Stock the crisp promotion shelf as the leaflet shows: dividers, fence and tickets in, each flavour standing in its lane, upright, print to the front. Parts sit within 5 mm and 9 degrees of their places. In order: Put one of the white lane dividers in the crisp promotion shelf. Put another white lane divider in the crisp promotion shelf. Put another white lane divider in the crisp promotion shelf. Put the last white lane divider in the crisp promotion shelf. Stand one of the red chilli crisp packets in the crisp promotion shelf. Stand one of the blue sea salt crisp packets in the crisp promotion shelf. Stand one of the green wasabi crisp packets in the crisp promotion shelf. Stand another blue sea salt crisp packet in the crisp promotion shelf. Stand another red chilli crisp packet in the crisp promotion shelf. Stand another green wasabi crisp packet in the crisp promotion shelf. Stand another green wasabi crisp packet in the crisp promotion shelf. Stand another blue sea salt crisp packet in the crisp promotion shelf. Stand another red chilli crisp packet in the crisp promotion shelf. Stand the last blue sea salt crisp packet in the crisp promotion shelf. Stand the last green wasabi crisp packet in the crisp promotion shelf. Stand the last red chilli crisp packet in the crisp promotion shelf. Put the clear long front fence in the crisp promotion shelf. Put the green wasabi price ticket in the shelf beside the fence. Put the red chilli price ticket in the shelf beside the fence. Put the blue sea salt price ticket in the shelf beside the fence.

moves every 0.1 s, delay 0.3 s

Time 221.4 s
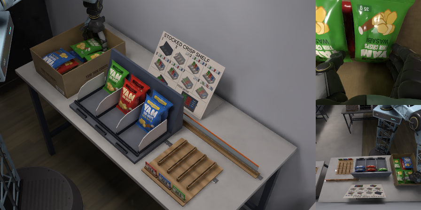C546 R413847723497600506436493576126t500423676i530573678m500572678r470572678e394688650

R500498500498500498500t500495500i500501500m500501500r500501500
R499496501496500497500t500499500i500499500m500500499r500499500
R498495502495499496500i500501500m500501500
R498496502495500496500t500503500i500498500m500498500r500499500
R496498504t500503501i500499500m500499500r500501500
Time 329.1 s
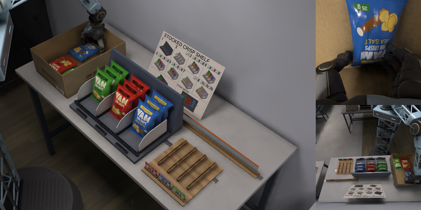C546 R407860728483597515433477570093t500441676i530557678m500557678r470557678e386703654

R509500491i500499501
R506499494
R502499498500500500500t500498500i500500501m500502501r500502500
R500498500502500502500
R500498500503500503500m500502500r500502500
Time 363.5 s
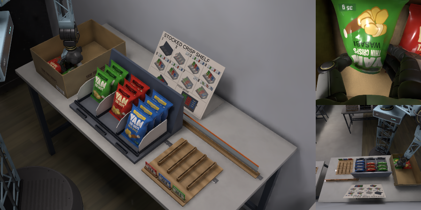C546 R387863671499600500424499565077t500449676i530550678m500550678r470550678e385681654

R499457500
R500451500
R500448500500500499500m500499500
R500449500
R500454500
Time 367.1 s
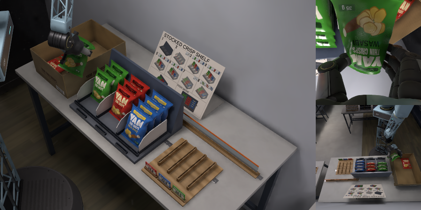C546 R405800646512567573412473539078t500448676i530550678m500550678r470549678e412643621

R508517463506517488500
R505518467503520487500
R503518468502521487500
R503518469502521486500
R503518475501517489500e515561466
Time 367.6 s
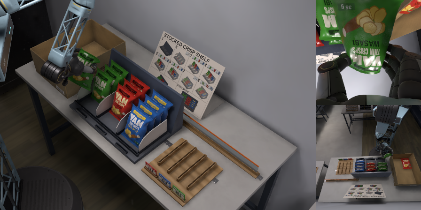C546 R414805623535546582415479549078t500448676i530550678m500550678r470549678e435676606

R502517485500511493500e518545450
R504520493501507495500e519537442
R506529499e514534446
R506533504500501499500e508531454
R505527506e505523463
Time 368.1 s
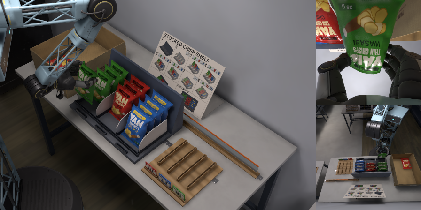C546 R416813610566534567431493572078t500448676i530550678m500550678r470549678e445707589

R503518504e503515471
R502509502e503506478
R501504501e502502486
hold
hold
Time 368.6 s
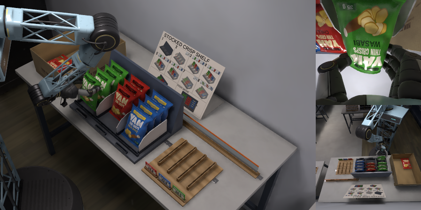C546 R419827610571531563435496576078t500448676i530550678m500550678r470549678e449722566

hold
hold
hold
hold
hold
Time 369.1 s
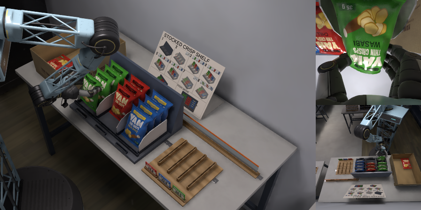C546 R420828610571531563434496575078t500448676i530550678m500550678r470549678e449723562

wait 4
R503506502500499501500e501503486
R506512505e502506476
R507515504500499501500e501507483
R506514503500499501500
R503509503500499501500
Rt500501500
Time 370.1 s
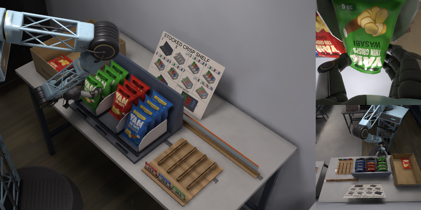C546 R421831611570532564434495575078t500448676i530550678m500550678r470549678e450724557

R500501499t500498500i500502500m500502500r500502500
R500500499t500494500i500506500m500506500r500507500
Rt500491500i500509500m500509500r500510500
Rt500492500i500508500m500508500r500508500
Rt500493500
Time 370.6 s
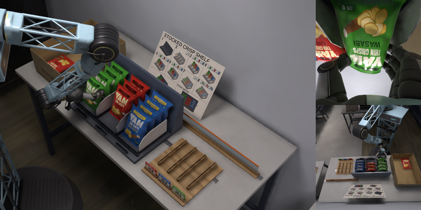C546 R423835612569533565433495574081t500447676i530551678m500551678r470550678e449726556

Ri500502500m500502500
Rt500499500
Ri500501500m500501500r500501500
R500497500t500498500i500503500m500503500r500503500
R499495499t500499500i500502500m500502500r500501500
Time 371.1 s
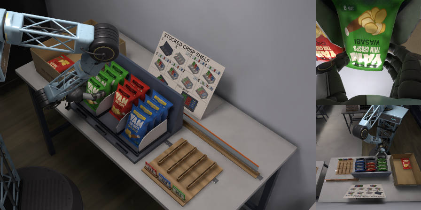C546 R423835612569533565433495574099t500437676i530560678m500560678r470560678e450726556

R500496498t500496500i500504500m500504500r500504500
R500498498t500499500i500501500m500501500r500501500
R500498499t500496500i500504500m500504500r500504500
R500496499t500499500i500501500m500501500r500501500
R499497500t500496500i500504500m500504500r500504500
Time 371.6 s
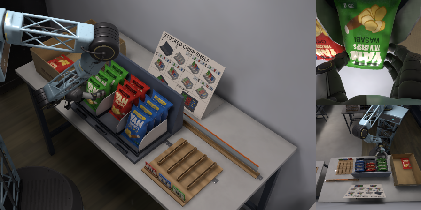C546 R422834612569533565433495574104t500435676i530563678m500563678r470563678e450725556

R498499500t500499500i500501500m500501500r500501500
R498500500t500496500i500504500m500504500r500504500
Rt500493500i500506500m500506500r500507500
Rt500490500i500510500m500510500r500510500
Rt500490500i500508500m500508500r500508500
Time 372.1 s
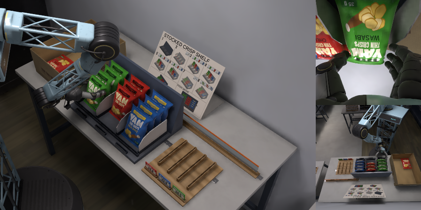C546 R422832612569533565433495574110t500433676i530566678m500566678r470566678e450724556

Rm500505500
hold
Rt500499500
hold
hold
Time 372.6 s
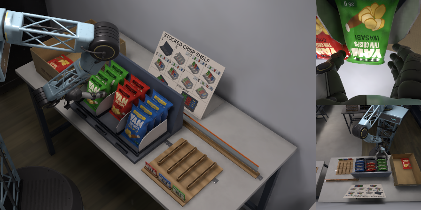C546 R422832612569533565433495574131t500422676i530576679m500576678r470576679e450724556

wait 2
R499499499
R494495494e500501495
R488490489e501503481
R482484483500499499500e501506463
R479481480500497497500e499509453
R480484485499493494500e498508458
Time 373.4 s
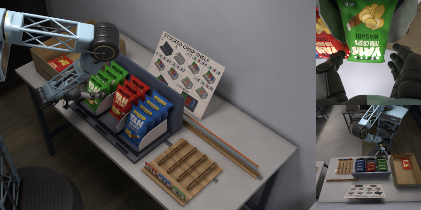C546 R421832611569533565433495574132t500421676i530576679m500576678r470576679e450724555

R484489493499487490500t500502500i500499500m500499500e497505467
R486490499498481485500t500506500i500496500m500495500r500496500e500497486
R485490502497476481500t500509500i500493500m500492500r500493500e504488515
R485489507496473481500t500511500i500490500m500490500r500490500
R486488512496471482500i500489500m500489500r500490500
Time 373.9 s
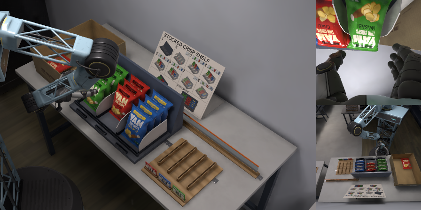C546 R410823603563527573423505564130t500422676i530575679m500576678r470576679e450727535

R488488517495471483500t500506500i500491500m500495500r500490500
R489488521494471484500t500505500i500496500m500495500r500496500
R489489526492470485500t500505500i500497500m500497500r500496500
R489489529490470487500t500498500i500499500r500499500
R490489531489472488500t500497500m500499500r500500499
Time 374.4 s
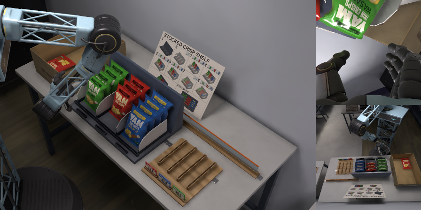C546 R401816610526519595409538517107t500433676i530562678m500563678r470562679e452714554

R491490531488475489500t500501500i500499500m500499500r500499500
R491492531486477489500t500502500i500500499r500501500
R491493530486479489500t500506500i500498500m500498500r500498500
R491494530486481490500t500503500i500499500m500499500r500499500
R491495529485483489500t500503500i500499500
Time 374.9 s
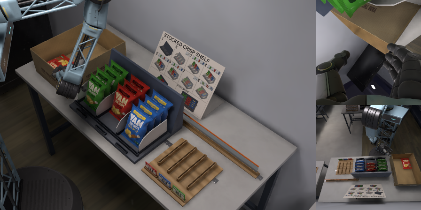C546 R395811626482538591426555463103t500434676i530560678m500560678r470560678e445684589

R490495529485484488500t500505500i500497500m500497500r500498500
R489496529486484488500t500501500i500501500m500501500r500499500
R489498528486485487500i500501500m500501500r500501500
R489499528486485486500r500501500
R487500528487485486500
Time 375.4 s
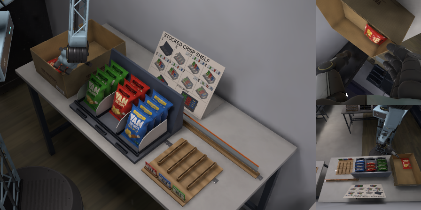C546 R389809641465565568456553427096t500439676i530558678m500558678r470559678e421654618

R486502529488484485500
R485504528488484484500
R483505529489483483500e436488527
R481507530490481483500
R480510530491479484500
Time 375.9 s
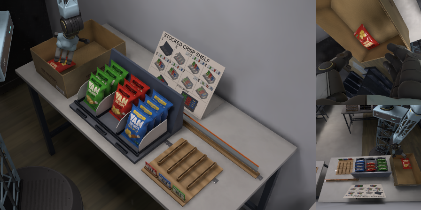C546 R383810657470587539494539408098t500439676i530559678m500560678r470560678e390637636

R480512529492478485500
R480513527492478486500
R480513525493479488500
R481513523494481491500e447518518
R484512520495483493500e453519514
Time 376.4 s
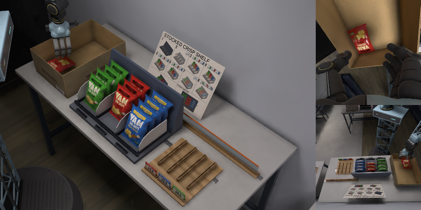C546 R373815672487598515538519410098t500439676i530559678m500560678r470560678e360635649

R489510515496487494500e460516510
R492507510497491496500
R495504505498495498500
hold
hold
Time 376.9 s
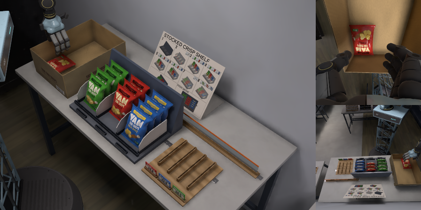C546 R365821683499600502566502425098t500439676i530559678m500560678r470560678e334644657

R500500500
hold
hold
hold
hold
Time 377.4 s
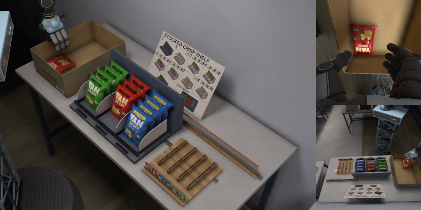C546 R364822684500600501568501427098t500439676i530559678m500560678r470560678e328646659

hold
R498506498501499501500m500499500r500499500
R495514495502499502500
R493525493502499504500e529514505
R490533491503499505500e532523507
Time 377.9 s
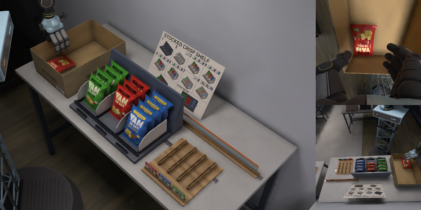C546 R363822684500600501569501427098t500439676i530559678m500560678r470560678e328646659

R487535491503500505500e536525506
R489533491503500505500e531526505
R490532491504499505500e520529506
R489535491504499505500
R489536493503500505500e490538510
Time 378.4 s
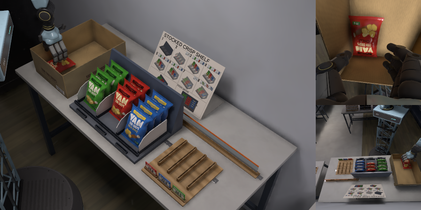C546 R358838681492600505569509428097t500439676i530559678m500559678r470559678e343655661

R492532495502500503500e475536510
R494524499e469529508
R497518500501500500500e470525506
R498515500e478521504
R499509501
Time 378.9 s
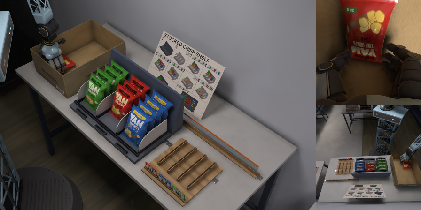C546 R353856677485598510569518430097t500439676i530559678m500559678r470559678e343674666

hold
R503500497t500500499i500499500
R507500493i500499500
R509500491e501502500
R509500490e496504500
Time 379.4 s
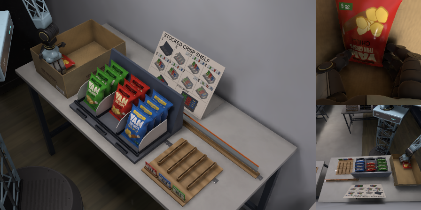C546 R352861678485598511569518430097t500439676i530559678m500559678r470559678e335682668

R509500490e490506501
R508499491t500501500i500501500e491506501
R508500491e495504501
R509501491
R506500495
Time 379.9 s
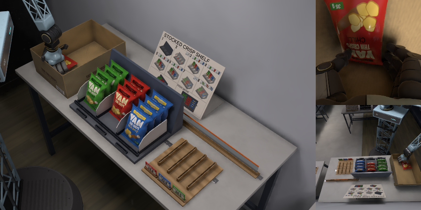C546 R356861673485598511569518430098t500438675i530558678m500559678r470559678e333683668

Rt500500501i500502500m500501500r500501500
R500498499501500502500t500499501i500503500m500502500r500502500e497501500
R499497500503500504500m500501500r500501500e497504500
R500497500504500504500t500497500i500504500m500503500r500503500e498506500
R500497501504500504500t500499500i500502501m500501500r500501500e497506500
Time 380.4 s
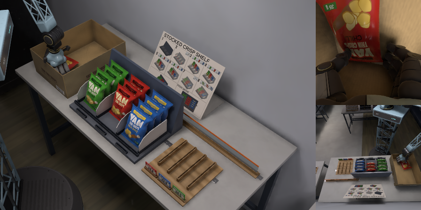C546 R359861670485598511569518430098t500438676i530559678m500559678r470559678e332685668

R498498501t500496500i500504500m500504500r500504500e490505501
R497499503500500499500t500499500i500501500m500501500r500501500e485505500
R497501504499500498500t500496500i500503500m500504500r500504500e487502500
R497502503498500498500t500499500i500499500m500501500r500501500e491500500
R497500504t500496500i500503500m500504500r500504500e494498500
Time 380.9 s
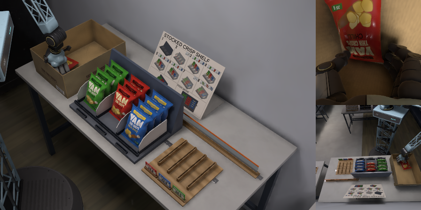C546 R359859671479596516567526431104t500435676i530564678m500562678r470562678e329687668

R497501503498500498500t500499500i500501500m500501500r500501500
R497501503498500498500t500496500i500504500m500504500r500504500
R497500504498500498500t500499500i500501500m500501500r500501500
R497500503498500498500t500496500i500504500m500504500r500504500
R497500503t500493500i500506500m500506500r500506500
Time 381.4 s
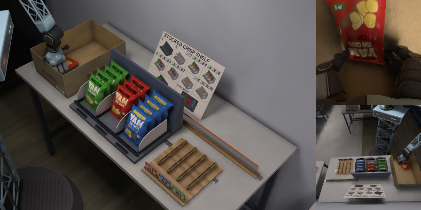C546 R357860673483598513568521430110t500433676i530565678m500565678r470566678e324688668

R498501501499500499500t500490500i500510500m500510500r500509500
R499500500t500491500r500508500
hold
hold
hold
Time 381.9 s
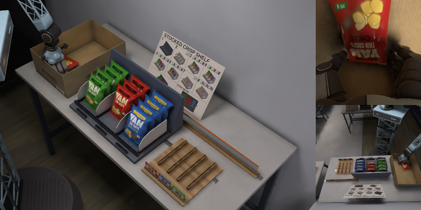C546 R356861674485598510569517430127t500424677i530574678m500574679r470574679e321687668

hold
hold
hold
R500502501499497498500t500501500
R500504502498494496500r500500499
R500505503498493495500t500503500i500499500r500500499
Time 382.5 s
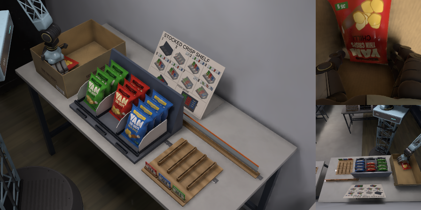C546 R356861674485598510569517430133t500420676i530577678m500577678r470577679e321687668

R500505503498493494500t500506501i500497501m500498501r500498501
R500505503498493494500t500507501i500496501m500497500r500497501
R500504504497494495500t500504501m500498500r500498501
R500505503497494495500t500504500i500497500m500497500r500498500
R501505502498494495500t500502500m500499500r500499500
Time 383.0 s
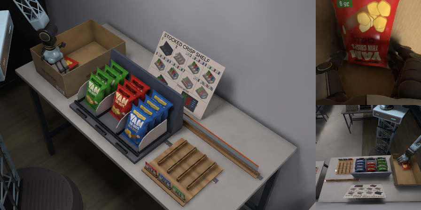C546 R356863675493600505577509437129t500424677i530576678m500576679r470577678e315689668

R500503501499496497500t500504500i500497500m500498500r500498500
R501501500500498500500t500504500i500496500m500497500r500497500
R502502499t500505500m500497500r500497500
Rt500505500i500497500m500497500r500497500
R501501499t500505500i500497500m500497500r500497500
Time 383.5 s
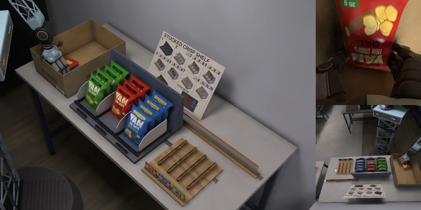C546 R356864676500600501583500444122t500428677i530573678m500573679r470574679e309691667

R502501498i500497500m500496500r500496500
Rt500505500i500496500r500496500
R501501498t500505500m500496500r500496500
R501501498t500505500i500496500r500496500
R502501499t500505500m500496500r500496500
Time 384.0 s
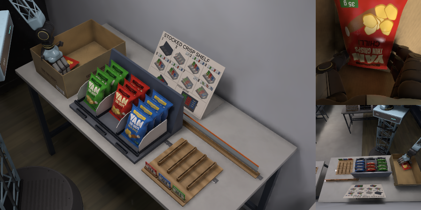C546 R357864676500600501583500445113t500433677i530568678m500569678r470570678e309691667

R502501499t500505500i500496500m500496500r500496500
Rt500505500i500496500m500496500r500496500
R501500499t500505500i500496501m500496501r500496501
R501500498t500505500i500496501m500495501r500496501
R501500498t500505500i500496500r500496500
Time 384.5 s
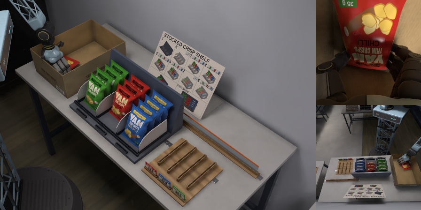C546 R358864676500600501583500445105t500437677i530565678m500565678r470566678e310691667

R501500499
R501499499t500504500i500497500m500497500r500497500
R502499499t500504500i500497500m500496500r500497500
R502499499i500497500m500496500r500497500
R501499499t500504500i500496500m500496500r500496500
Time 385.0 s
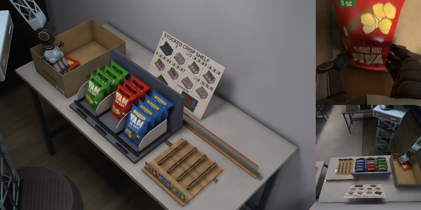C546 R358864675500600501583500445098t500441676i530560678m500562679r470562678e310691667

Rt500505500i500496500m500496500
Rr500496500
Rt500505500i500496500m500496500
Rr500496500
Rt500506499i500495500m500495499r500495500
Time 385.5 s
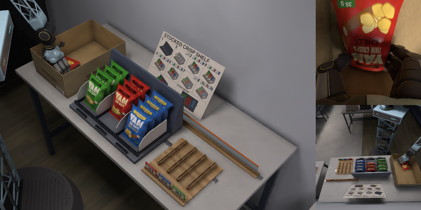C546 R359864675500600501583501445090t500444676i530557678m500558679r470558678e311691667

Rt500506499i500495500m500495499r500495500
Rt500506499i500494500m500495500r500495500
Rm500495500r500496500
Ri500496500
Rt500502500r500497500
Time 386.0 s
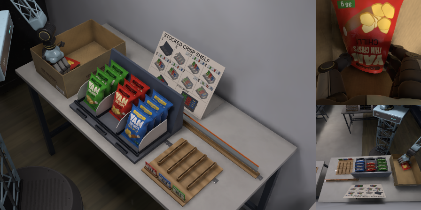C546 R359864675500600501583501445081t500449676i530552678m500553678r470553678e311691667

Ri500497500
Rt500501500
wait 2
Rt500501500
Ri500499500
hold
R500496499
R500490499
R500481500
R501472500
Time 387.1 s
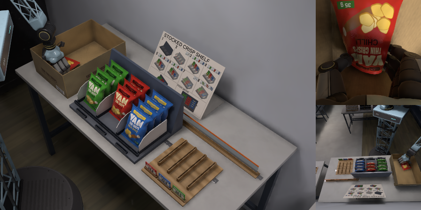C546 R359864675500600501583501445076t500450676i530549678m500549678r470549678e311691667

R501462501t500501500
R500454500
R499449499e490454490
R499448499
R500451500
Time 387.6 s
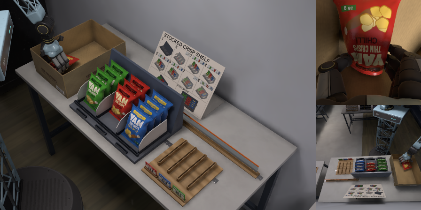C546 R359852675500600501583501445076t500450676i530549678m500549678r470549678e310679666

R501457500
R501466500
R499476500e491483492
R499485500e492491495
R500494500e497496498
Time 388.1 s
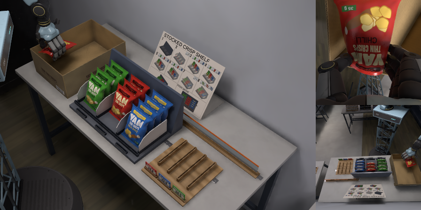C546 R359825675500600501583501445076t500450676i530549678m500549678r470549678e306655660

hold
hold
hold
hold
hold
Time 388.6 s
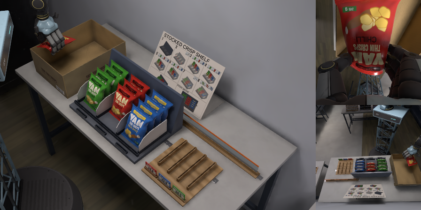C546 R359818674500600501583501445076t500450676i530549678m500549678r470549678e303649657

hold
hold
hold
hold
hold
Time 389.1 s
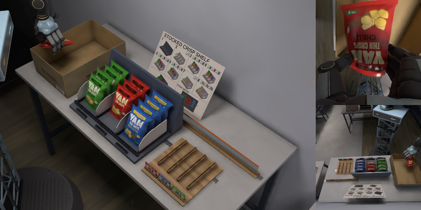C546 R359818675500600501583501445075t500450676i530549678m500549678r470549678e303649657

hold
hold
hold
hold
hold
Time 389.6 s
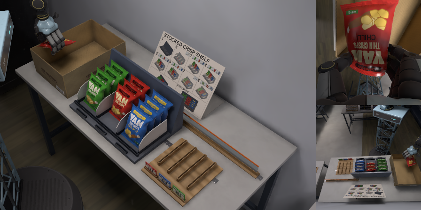C546 R359818675500600501583501445075t500450676i530549678m500549678r470549678e303649657

hold
hold
R501493495501503500500
R504485488501507502500
R508476476502514504500
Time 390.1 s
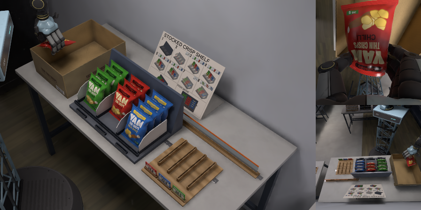C546 R359818675500600501583501445075t500450676i530549678m500549678r470549678e303649657

R514472466503521507500
R521471457504527509500e541469490
R528474451504530510500e548475491
R532480451504531510500e557483493
R534486453505531510500e555495498
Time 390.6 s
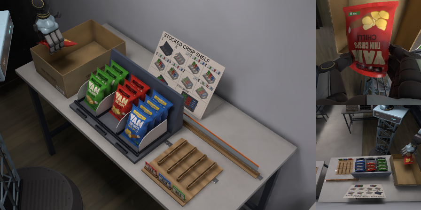C546 R362809665495600505570507429075t500450676i530549678m500549678r470548678e312638654

R535491458505529510500e552505501
R534495462505526509500e556508499
R533497465505525508500e560508495
R533499466505525507500
R532500468506524507500
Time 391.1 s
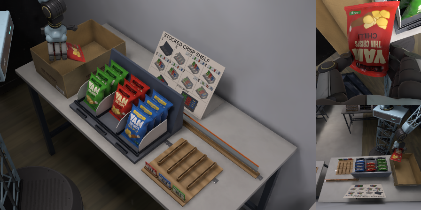C546 R379799640483596521517524404075t500450676i530549678m500548678r470548678e340632651

R531501470507524507500
R532501471507524507500
R532502472507524507500e558516479
R530502473508525506500
R529502474508525506500
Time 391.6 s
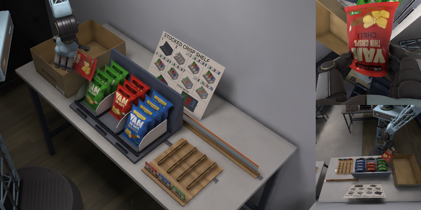C546 R397798623485590540468534411075t500450676i530549678m500548678r470548678e374637645

R530502474509525506500
R530503475510526506500
R529503476512527505500
R528502476513528505500e548522459
R527502477514529504500
